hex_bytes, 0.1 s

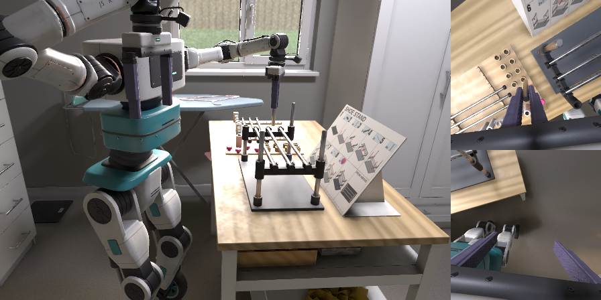R -170 187 755, 0 100 0, -34 0 -94, 128. L 216 323 1363, 1 100 1, -34 1 -94, 14. Base. Camera 553, 1 36 93, 100 -2 0

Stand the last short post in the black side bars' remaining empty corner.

80080080080080080000076B8F3779800800800FFF800800800
